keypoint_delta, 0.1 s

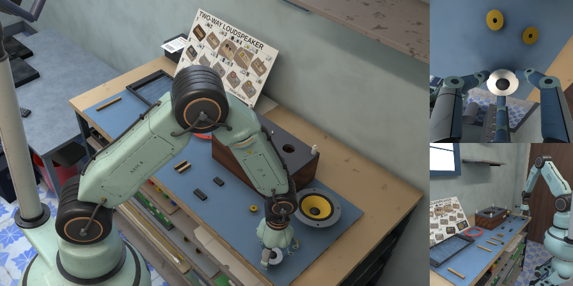R 158 1077 674, 0 100 0, 54 0 -84, 51, tips 0 -31 146, 31 18 146, -30 17 146. Base. Camera 1115, 0 70 72, 100 0 0

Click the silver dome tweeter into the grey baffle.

R500486500508500487492500513t500516494i479488491m521488491 B500500500
